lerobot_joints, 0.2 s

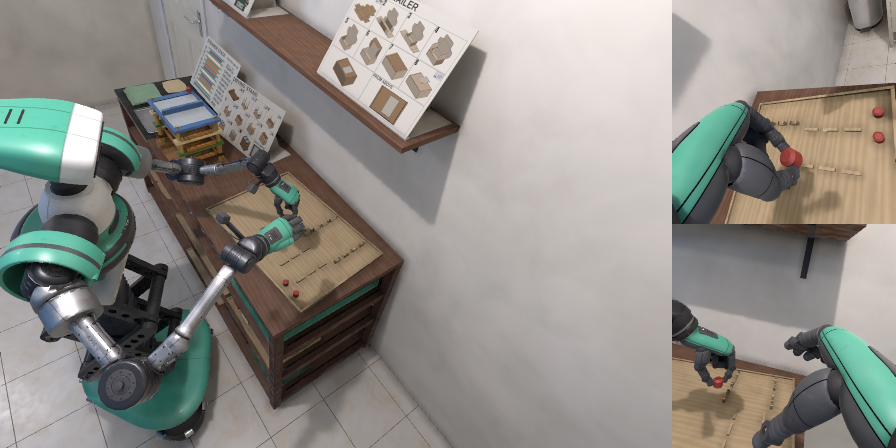R joints 63 51 -45 110 -100 47 -150, 530 -55 393, 11 64 -76, 84 36 41, 96, tips 15 -12 123, 21 106 124, 4 106 125, -13 107 122, -28 104 102. L joints 49 28 -29 99 41 -87 13, 569 143 244, 0 -2 -100, -93 36 0, 7, tips 15 -32 124, 15 -63 125, 7 -45 63, -10 -43 56, -22 -42 51. Torso joints 299. Base. Camera 490 -773 1191, 19 67 -72, 98 -15 12
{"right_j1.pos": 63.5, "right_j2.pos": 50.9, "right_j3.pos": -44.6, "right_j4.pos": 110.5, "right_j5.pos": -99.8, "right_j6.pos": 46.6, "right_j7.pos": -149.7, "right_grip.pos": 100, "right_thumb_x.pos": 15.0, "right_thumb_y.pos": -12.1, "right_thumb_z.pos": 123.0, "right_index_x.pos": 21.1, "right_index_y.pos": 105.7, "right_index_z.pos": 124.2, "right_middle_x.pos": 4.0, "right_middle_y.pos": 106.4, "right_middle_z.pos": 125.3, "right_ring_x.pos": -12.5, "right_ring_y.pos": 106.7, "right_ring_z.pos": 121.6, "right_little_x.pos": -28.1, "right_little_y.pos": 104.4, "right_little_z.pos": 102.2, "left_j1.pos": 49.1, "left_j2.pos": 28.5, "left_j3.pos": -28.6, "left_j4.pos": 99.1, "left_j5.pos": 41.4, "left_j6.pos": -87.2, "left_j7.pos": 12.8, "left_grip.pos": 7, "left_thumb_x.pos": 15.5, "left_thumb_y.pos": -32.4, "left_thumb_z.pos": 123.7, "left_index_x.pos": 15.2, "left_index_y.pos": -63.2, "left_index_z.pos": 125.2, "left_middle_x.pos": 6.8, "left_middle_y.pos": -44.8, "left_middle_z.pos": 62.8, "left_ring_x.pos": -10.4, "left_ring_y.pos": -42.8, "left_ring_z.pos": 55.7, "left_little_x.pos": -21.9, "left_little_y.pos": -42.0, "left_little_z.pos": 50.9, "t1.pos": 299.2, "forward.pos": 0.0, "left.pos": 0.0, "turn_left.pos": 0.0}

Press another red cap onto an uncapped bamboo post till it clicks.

{"right_j1.pos": 63.5, "right_j2.pos": 50.8, "right_j3.pos": -44.6, "right_j4.pos": 110.5, "right_j5.pos": -99.8, "right_j6.pos": 46.7, "right_j7.pos": -149.7, "right_grip.pos": 100, "right_thumb_x.pos": 14.9, "right_thumb_y.pos": -12.0, "right_thumb_z.pos": 123.1, "right_index_x.pos": 21.1, "right_index_y.pos": 105.6, "right_index_z.pos": 124.3, "right_middle_x.pos": 3.9, "right_middle_y.pos": 106.3, "right_middle_z.pos": 125.3, "right_ring_x.pos": -12.6, "right_ring_y.pos": 106.7, "right_ring_z.pos": 121.6, "right_little_x.pos": -28.2, "right_little_y.pos": 104.3, "right_little_z.pos": 102.2, "left_j1.pos": 55.0, "left_j2.pos": 29.8, "left_j3.pos": -25.5, "left_j4.pos": 93.8, "left_j5.pos": 47.0, "left_j6.pos": -90.0, "left_j7.pos": 6.3, "left_grip.pos": 0, "left_thumb_x.pos": 16.3, "left_thumb_y.pos": -40.0, "left_thumb_z.pos": 121.6, "left_index_x.pos": 16.3, "left_index_y.pos": -54.8, "left_index_z.pos": 123.0, "left_middle_x.pos": 6.8, "left_middle_y.pos": -44.6, "left_middle_z.pos": 63.4, "left_ring_x.pos": -10.6, "left_ring_y.pos": -43.2, "left_ring_z.pos": 55.5, "left_little_x.pos": -21.1, "left_little_y.pos": -41.1, "left_little_z.pos": 51.4, "t1.pos": 299.2, "forward.pos": 0.0, "left.pos": 0.0, "turn_left.pos": 0.0}
